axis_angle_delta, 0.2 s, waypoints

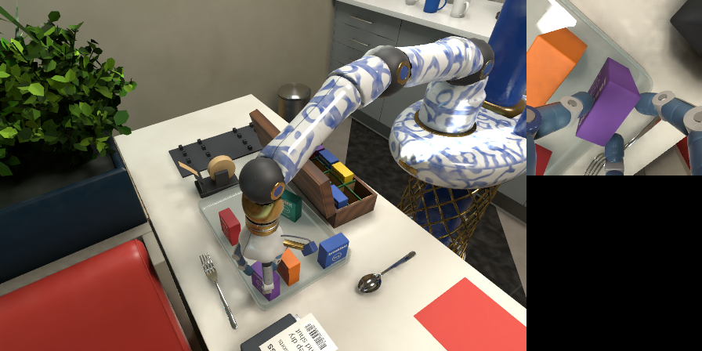R 714 90 77, 5 1 -100, 98 20 5, 41, tips 0 -29 147, 24 15 147, -24 14 147. Base. Camera 884 426 674, -36 -66 -66, -86 51 -4

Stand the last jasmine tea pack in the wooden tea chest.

position: 0.0 0.0 2.9; gripper: 0.9; thumb: 0.0 1.8 -0.8; index: -2.0 -1.4 -1.0; middle: 2.0 -1.4 -1.0
base: 0.0 0.0 0.0
